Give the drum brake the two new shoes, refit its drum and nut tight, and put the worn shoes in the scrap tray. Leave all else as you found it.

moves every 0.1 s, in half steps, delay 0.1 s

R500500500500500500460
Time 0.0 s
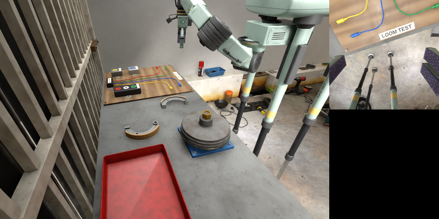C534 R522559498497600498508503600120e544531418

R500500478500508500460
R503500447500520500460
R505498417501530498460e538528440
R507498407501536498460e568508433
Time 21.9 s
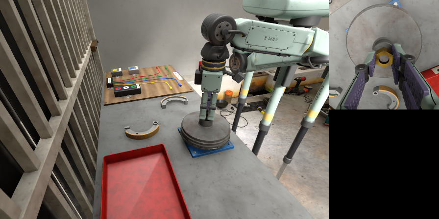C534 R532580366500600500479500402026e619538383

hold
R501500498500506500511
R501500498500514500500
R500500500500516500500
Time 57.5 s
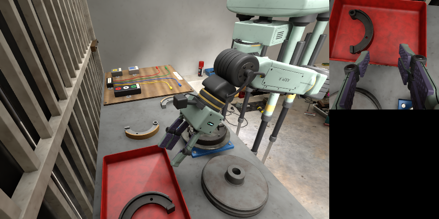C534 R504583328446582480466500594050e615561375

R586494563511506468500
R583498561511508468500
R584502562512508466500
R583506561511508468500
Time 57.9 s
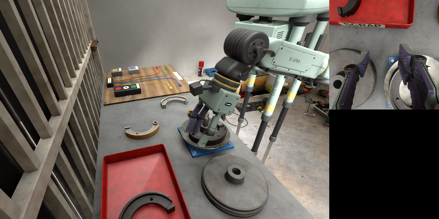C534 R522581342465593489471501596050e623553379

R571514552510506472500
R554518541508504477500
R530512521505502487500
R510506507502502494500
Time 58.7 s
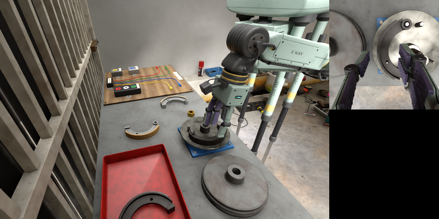C534 R536584352483599495475500597050e629548382

R502544501502498501500
R502552501
R501546498
R500526500
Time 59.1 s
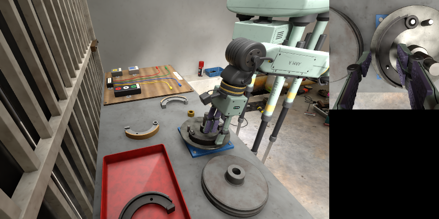C534 R536593352483598496474500597044e631552382

hold
hold
R500500500500500500460
R500500500500500500460
R500500500500500500460
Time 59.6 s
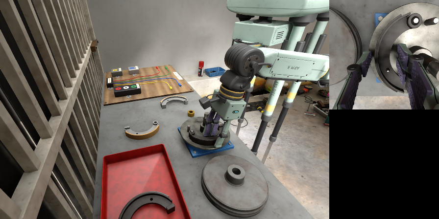C534 R536595352483598496474500597044e631554381

R500500500500500500461
hold
hold
hold
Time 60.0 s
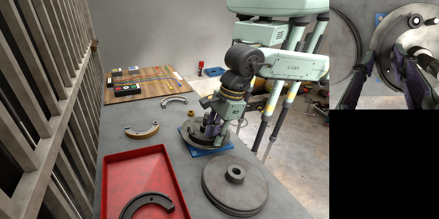C534 R536595352483598496474500597031e631554381

hold
hold
hold
R500478500
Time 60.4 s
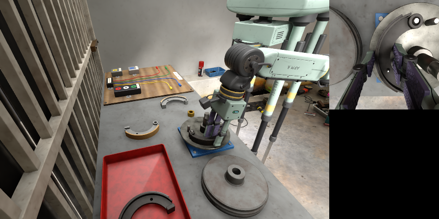C534 R536595352483598496474500597031e631554381

R500456500
R500442500
R497442497
R483450480500492500500
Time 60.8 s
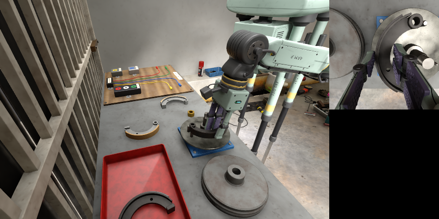C534 R536586352483598496474500597031e630550382

R464462461500484500500
R441484451499478497500
R422502449498476499500
R411514453497474501500
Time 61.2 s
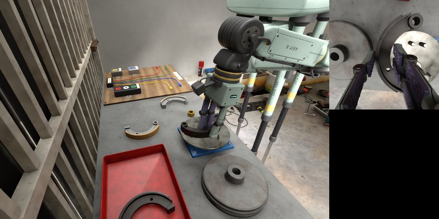C534 R527580344485599495463499593031e619545380

R412518456497474501500
R410522457497472501500
R409524459497474501500
R410526462497474501500
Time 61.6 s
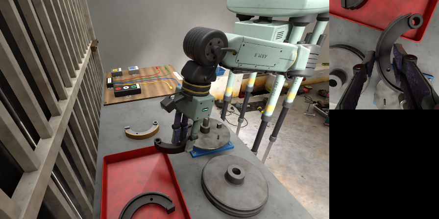C534 R508584334486599492445500584031e598545378

R414526463497474501500
R425526468497476501500
R444524474497482501500
R468516484497490501500
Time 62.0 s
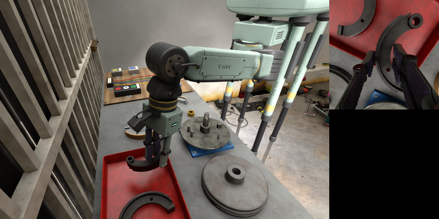C534 R491589327488599489432500573031e575548380

hold
hold
hold
R500520496
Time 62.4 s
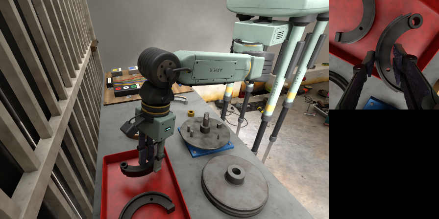C534 R488590326488598487429500571031e570549382

R497542492
R498550495
R498540499
R502532501
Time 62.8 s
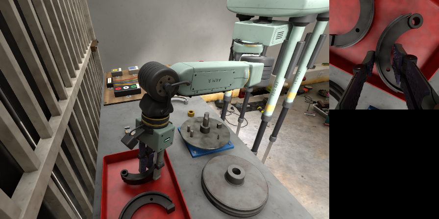C534 R488599325488599488430500571031e570553381

R500526500502500501513
R500516500
R500504500500500500500
hold
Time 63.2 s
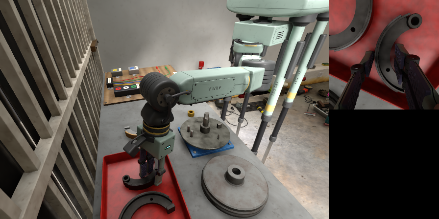C534 R488603325488599488430500571039e571555380

hold
hold
R500474500
R498448506500502500500
R492436529503512497500
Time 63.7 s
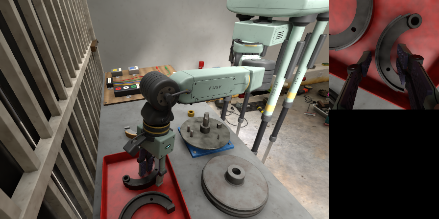C534 R488601325488599488430500571044e571554380

R487444555505522493500
R482456579506528492500
R479470591506530492500
R475484600506530492500
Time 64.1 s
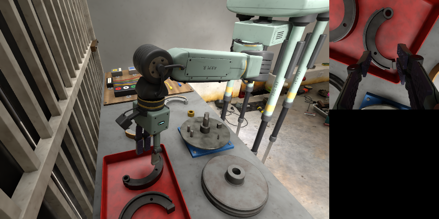C534 R485589335490599492440500580044e569548382

R476492603506530492500
R476500603507530490500
R477506595507530490500
R480520583506526492500
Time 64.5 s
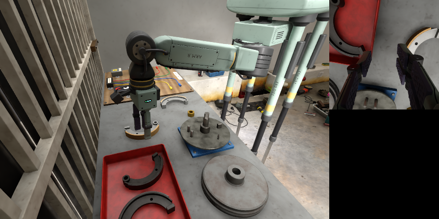C534 R481587354494600497457501590044e568546383

R486528559503520493500
R493520532502512496500
R498506510
hold
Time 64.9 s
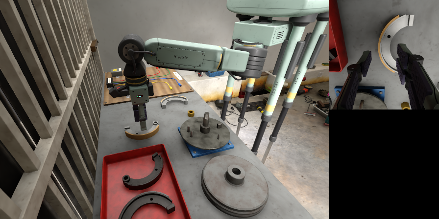C534 R477591370500600500474501596044e565547384

hold
R498524499502500501497
R500546500
R500552500
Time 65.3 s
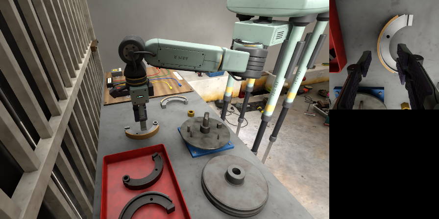C534 R477593370500600500474500597043e565548384

R500540500
R499534502
R500532500
R500522500
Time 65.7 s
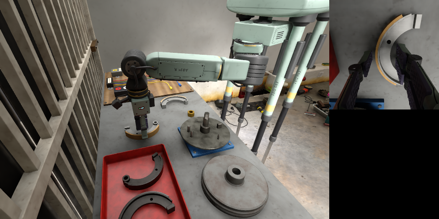C534 R477602370500600501474499596041e566552382

hold
hold
R500498500500502500460
hold
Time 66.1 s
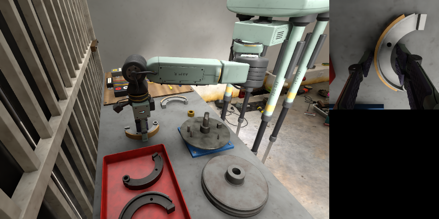C534 R477605370500600501474499597041e566554382

R500500500500500500500
hold
hold
hold
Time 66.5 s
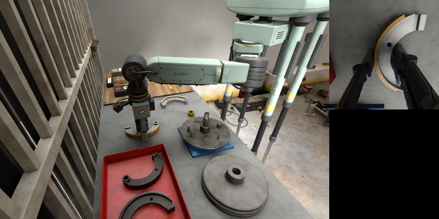C534 R477605370500600501474499597031e566554382

hold
hold
hold
hold
R500482500
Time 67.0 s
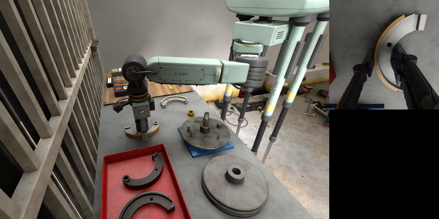C534 R477605370500600500474500597030e566554382

R500466500
R500458500
R500464500500508500500
R500478500500544500500
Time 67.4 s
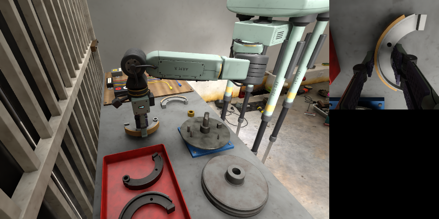C534 R477599370500600500474500597030e566551383

R498492499500584500500
R498500499500606500500
R500500500500608500500
R502500501500608500500
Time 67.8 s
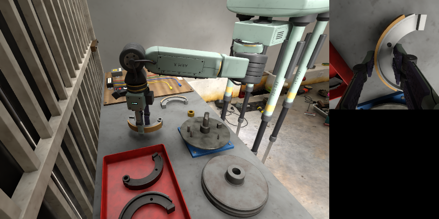C534 R477597370500600500526500597030e565551383

R500500500500606500500
R500500500500610500500
R500498500502610501500
R500498500502608501500
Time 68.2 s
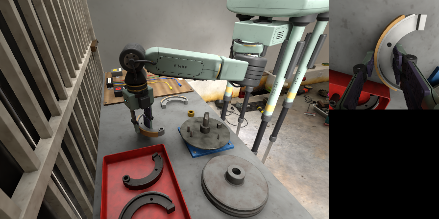C534 R477597370500600500588500548030e565553383

R500500500500608500500
R499500502500608500500
R504494502500602500500
R517474505500576500500
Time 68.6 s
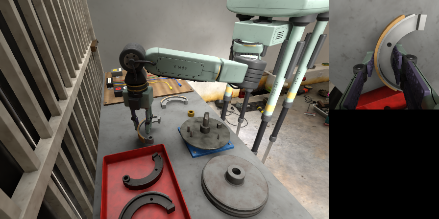C534 R477597370500600501595500470030e564555382

R537452509500548500500e539464495
R563448516500534500500e564458488
R582458522500534500500e581472482
R590474523503534499500
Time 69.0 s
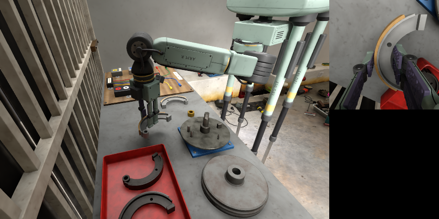C534 R485589372500600500574500433030e572549381

R595480523503534499500
R595486523501534498500
R595490523501536498500e595488497
R594496518501536498500e598480505
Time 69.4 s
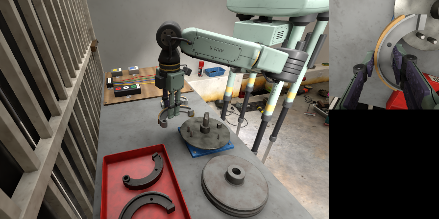C534 R504584377499600499554500416030e592548377

R596502515501534498500e595494506
R582510507503530499500e577516502
R562518496503524499500
R533512494501512498500
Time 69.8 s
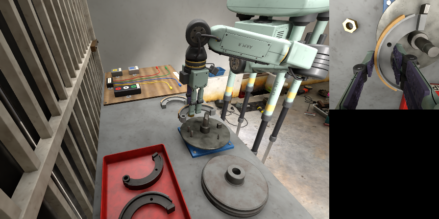C534 R522584380499600499534499406030e612547378

R512504498501504498500
R500500500
hold
hold
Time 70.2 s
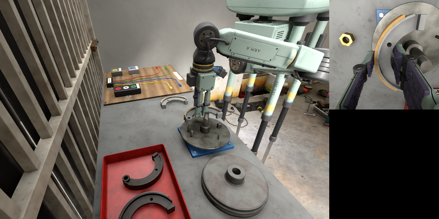C534 R528587380500600500525500403030e615549378

hold
R502508501498500499500
R501518503496498500500
R501524503
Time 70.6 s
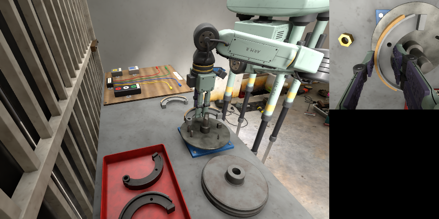C534 R528588380500600499526499403030e615549378

R500522500500500500500
R501522498
R500522500
R500522500
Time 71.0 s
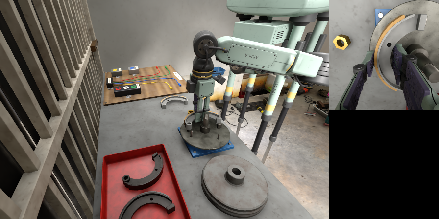C534 R528593380500600499526499403030e616552377

R500520500
R500512500
hold
hold
R500502500500500500511
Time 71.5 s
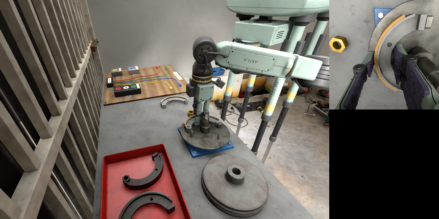C534 R528596380500600499526499403030e616554377

hold
hold
hold
hold
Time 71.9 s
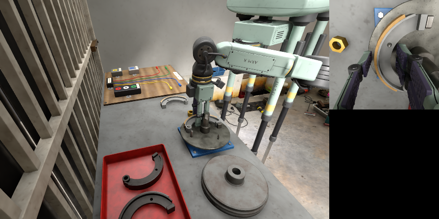C534 R528596380500600499526499403041e617554377

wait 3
R500476500
R498452506500500500503
R487448531
R477460560
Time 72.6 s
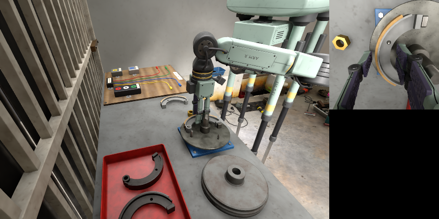C534 R528591380500600499526499403042e616551377

R466474581
R462486590500498500500e453470504
R460494594e447470506
R461498596e443474506
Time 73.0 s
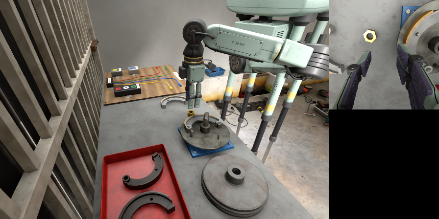C534 R522585395500600498527498404045e608545378

R461502596e437480506
R461506592502498501500e436482508
R460512594e433482510
R462518588e434486513
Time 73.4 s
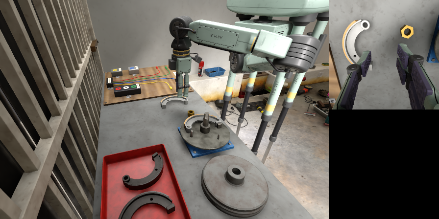C534 R513585416500600498527498404045e594540380

R471526573502500501500e443494512
R479532554
R488522528
hold
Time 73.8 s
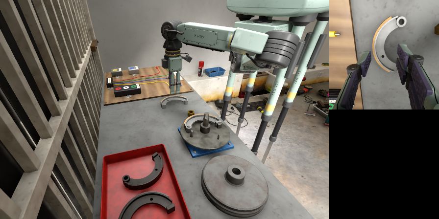C534 R507591432500600499528499404045e582538382

hold
hold
R498522499502500501497
R498544499
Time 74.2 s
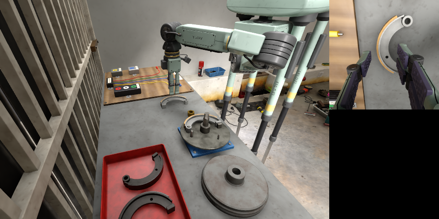C534 R506592433500600499528499404045e581538382

R500548500
R500540500
R500534500500500500500
R500532500
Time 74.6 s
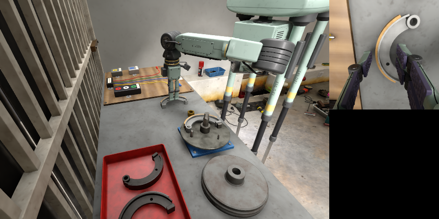C534 R506601433500600500528500404042e580542381

R500518500
R500506500
R500500500
R500500500500498500460
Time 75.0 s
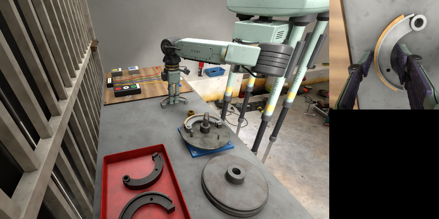C534 R506605433500600500528500404042e580544380

R500500500500500500460
R500500500500500500460
hold
hold
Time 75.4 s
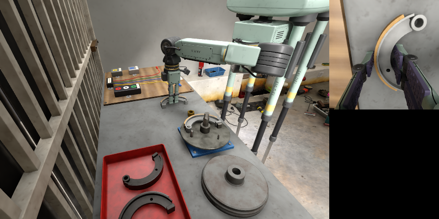C534 R506605433500600500528500404032e580544380

hold
hold
hold
hold
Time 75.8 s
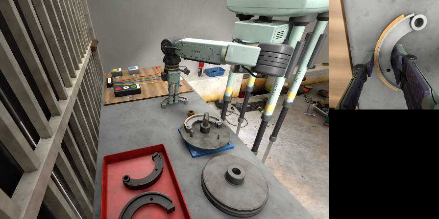C534 R506605433500600500528500404030e580544380

hold
R500482500
R500464500
R500460500
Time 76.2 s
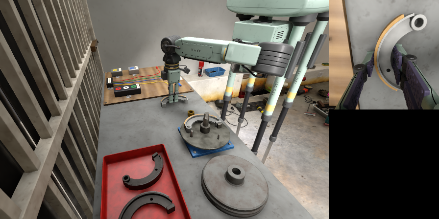C534 R506604433500600500528500404030e580544380

R500464500500494500500
R500478500500462500500e496502500
R500492500500428500500e497500501
R500500500501414498500e496506498
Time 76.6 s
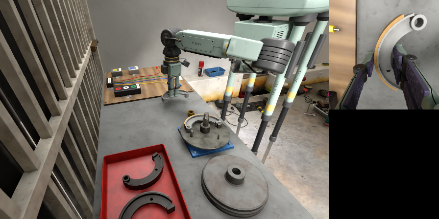C534 R506596433500600500546500411030e580542381

R500500500500412500500e500500500
R500500500500410500500e499498502
R500500500500408500500e500502500
R500500500500410500500
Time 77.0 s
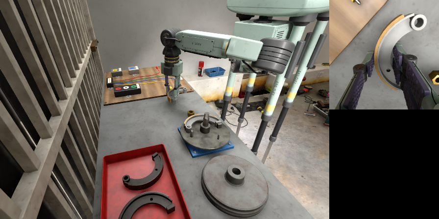C534 R506597433500600500591500459030e580542381

R500500500500410500500e498502499
R500498500500410500500e498502499
R501494498500412500500e500502500
R504468491500436500500e504500500
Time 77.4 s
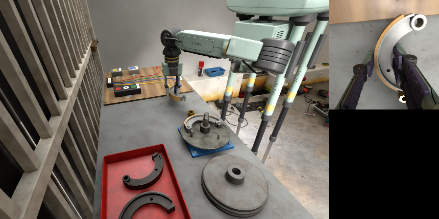C534 R506597433500600500597500525030e580542381

R505438483500458500500e512486503
R511426463501466498500
R519428445501466498500
R525440430500464500500
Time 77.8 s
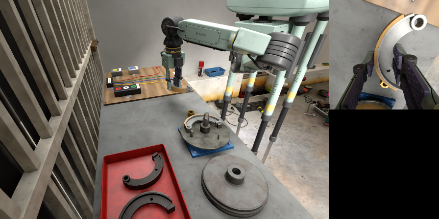C534 R508584427500600501583500556030e583539381

R527452420498464499500
R530462415498464499500
R531468411498464499500
R531476411500464500500
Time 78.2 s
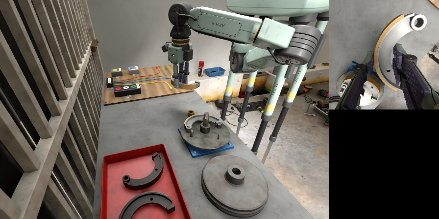C534 R514574410500600500565500576030e596535382

R532482409500464500500
R532488409498464499500
R533490407498464499500
R532494409498464499500
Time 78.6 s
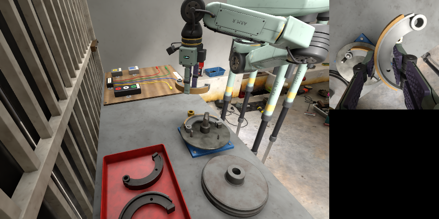C534 R520571393500600500545500589030e607534382

R534500406500464500500
R532506409500466500500
R532508409498464499500
R532516409498462499500
